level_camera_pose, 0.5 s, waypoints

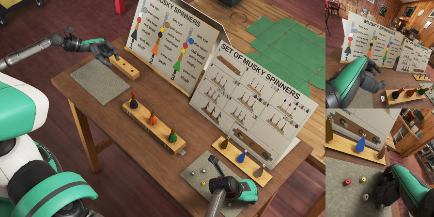R 277 1180 509, 0 100 0, 95 0 32, 8, tips 18 30 107, 18 64 108, 6 43 74, -10 40 66, -22 39 59. L -189 1003 993, 68 50 -53, -62 1 -78, 14, tips 15 -27 124, 15 -68 126, 6 -43 74, -10 -40 66, -21 -39 60. Base. Camera 1181, 0 80 60, 100 -1 0
R569795377500600500595500532008t500500500i500500500m500500500r500500500l500500500 L453751498568550447438501422014t500500500i500500500m500500500r500500500l500500500 B500500500

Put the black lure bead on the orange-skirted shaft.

R569795377500600500595500532003t500502500i500496500 Li500501500
